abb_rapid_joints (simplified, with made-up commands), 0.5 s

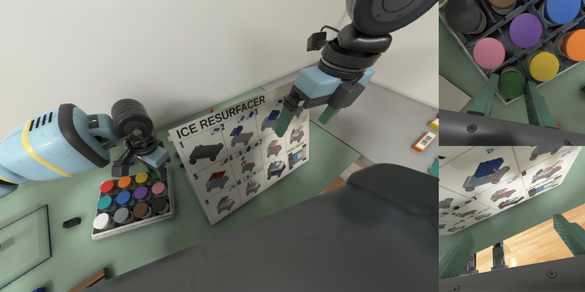R joints 16 131 29 131 126 -72 51, 366 -280 244, 0 0 -100, 0 -100 0, 110. L joints 111 25 -88 102 -96 96 29, 471 96 52, -7 9 -99, 74 68 1, 37. Torso joints 345. Base. Camera 205 -24 477, 57 -20 -80, -33 -95 0
T_ROB_R: MoveAbsJ [16.3,130.6,29.4,130.7,126.3,-72.0,50.8], v10, fine, tool0;
T_ROB_R: g_MoveTo 110.0;
T_ROB_L: MoveAbsJ [111.5,25.4,-87.6,101.8,-96.4,96.2,29.0], v10, fine, tool0;
T_ROB_L: g_MoveTo 37.1;
Set_torso [345.1];
Set_base [0.0,0.0,0.0];

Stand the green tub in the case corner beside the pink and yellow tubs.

T_ROB_R: MoveAbsJ [16.2,130.6,29.4,130.6,126.3,-72.0,50.8], v10, fine, tool0;
T_ROB_L: MoveAbsJ [111.5,24.6,-87.7,100.3,-96.4,96.3,28.3], v20, fine, tool0;
T_ROB_L: g_MoveTo 32.0;
Set_base [0.1,-0.1,0.0];
